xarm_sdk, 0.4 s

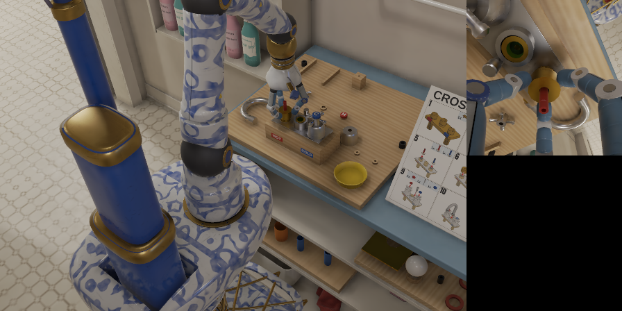R 392 41 858, 0 0 -100, -41 91 0, 33, tips 0 -25 146, 22 11 147, -21 12 146. Base. Camera -485 -652 1799, 49 52 -70, 65 -76 -10
arm.set_servo_cartesian([391.8, 41.0, 857.9, -180.0, 0.1, -155.5])
arm.set_gripper_position(199)
arm.move_thumb(0.0, -24.7, 146.4)
arm.move_index(22.5, 11.0, 146.8)
arm.move_middle(-21.0, 12.0, 146.4)
base.move(0.0, 0.0, 0.0)

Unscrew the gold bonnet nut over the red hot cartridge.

arm.set_servo_cartesian([390.8, 41.6, 858.8, -180.0, 0.2, -159.1])
arm.set_gripper_position(233)
arm.move_thumb(0.0, -28.0, 145.9)
arm.move_index(24.9, 12.6, 146.6)
arm.move_middle(-23.3, 13.4, 146.1)
base.move(0.1, 0.0, 0.0)
